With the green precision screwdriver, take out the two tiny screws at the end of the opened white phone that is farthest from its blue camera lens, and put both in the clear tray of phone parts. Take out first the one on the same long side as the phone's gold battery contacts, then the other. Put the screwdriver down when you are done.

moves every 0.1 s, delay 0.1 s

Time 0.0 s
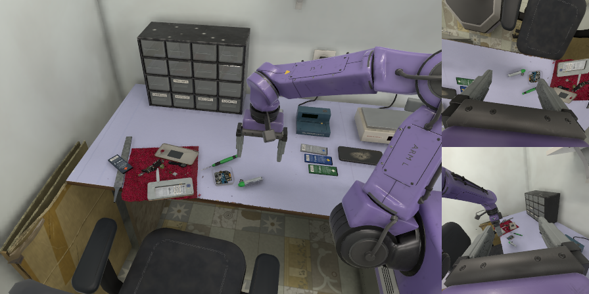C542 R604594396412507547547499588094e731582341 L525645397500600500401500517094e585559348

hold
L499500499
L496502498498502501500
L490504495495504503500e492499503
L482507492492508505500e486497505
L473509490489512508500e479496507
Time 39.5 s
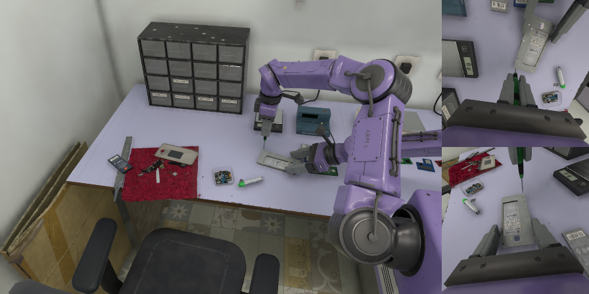C542 R558687434423556532538500593069e661618374 L538668450500600500451500413012e579583383

L500500500499582500500
L500500500499582500500e486492497
L500500500499582500500
L501500500500582500500e484492496
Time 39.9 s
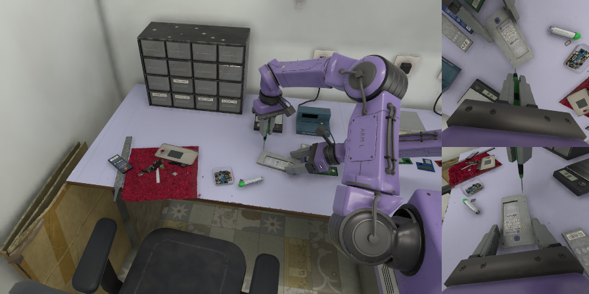C542 R558687434423556532538500593069e661618374 L538669450500600499401500483012e575580382

L500499500500582499500
L500500500500582500500
L500500500500582500500e480491495
L500500500500581500500
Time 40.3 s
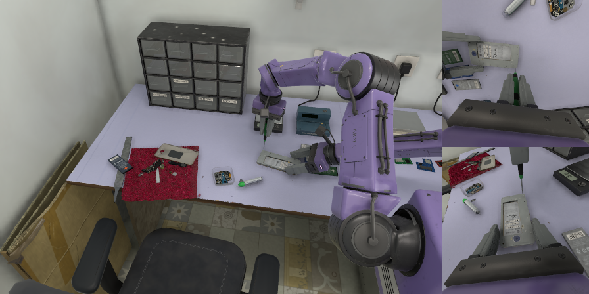C542 R558687434423556532538500593069e661618374 L538669450500600500425500566012e568577381

L500500500500581500500
L500500500500581500500e476493494
L500500500500582500500
L501500500500582500500
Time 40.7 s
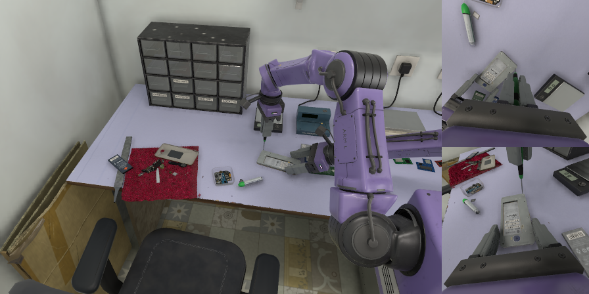C542 R558687434423556532538500593069e661618374 L538669450500600500503500600012e561575379

L501500500500582500500e471497493
L501500500500582499500
L500500500500582499500
L500500500500578499500e470502494
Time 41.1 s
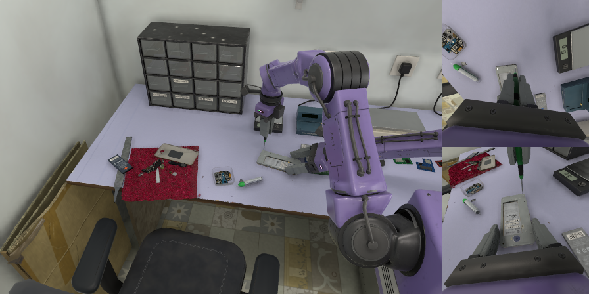C542 R558687434423556532538500593069e661618374 L538669450500600500580500560012e551574377

L500501500500557500500
L500502500
L500503500
L500504500500499500500
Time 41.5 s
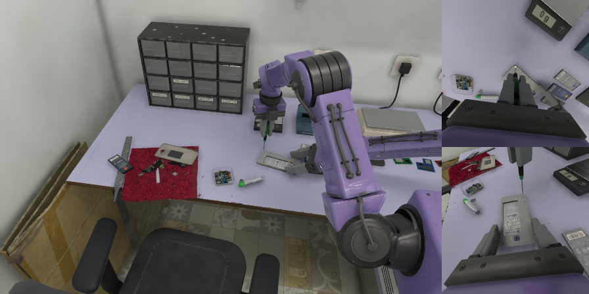C542 R558687434423556532538500593069e661618374 L538669450500600500599500515012e546575376

L500503500500476500500
L500502500500451500500
L500502500500431500500
L500502500500422500500
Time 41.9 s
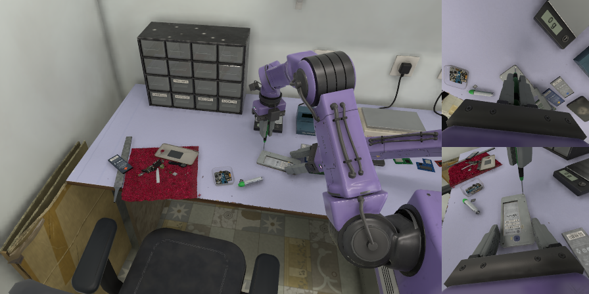C542 R558687434423556532538500592069e661618374 L538670450500600500586500551012e550575377

L500502500500419501500e534501507
L500502500500418501500
L500502500500417501500
L500502500500417500500e531507508
